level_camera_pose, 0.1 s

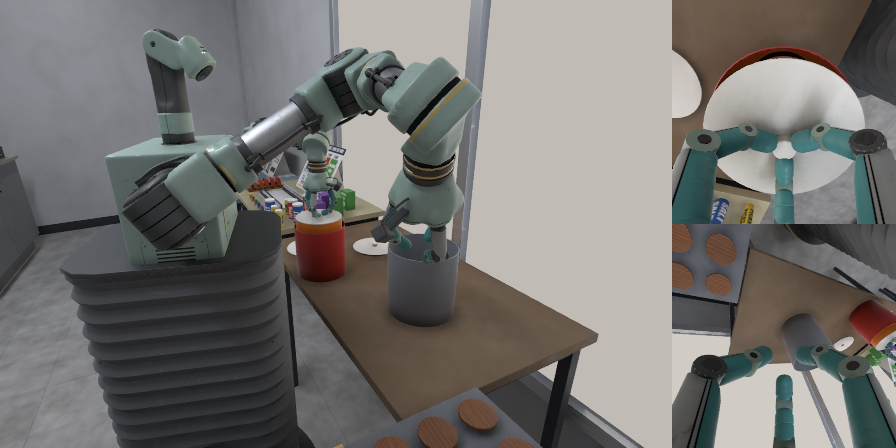R 123 224 512, 10 87 49, -27 -45 85, 28, tips 0 -22 146, 19 11 147, -19 11 147. L -70 385 1138, -3 100 1, -26 0 -97, 16, tips 0 16 132, 14 -8 132, -14 -8 133. Base. Camera 589, -1 34 94, 100 3 0
R531556378510587549473455585028t500500500i500500500m500500500 L483596534497600501474500403016t500500500i500500500m500500500 B500500500

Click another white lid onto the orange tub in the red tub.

R531556378510587549473455585029 L482601534498600501474500403001t500484488i480511482m521514480
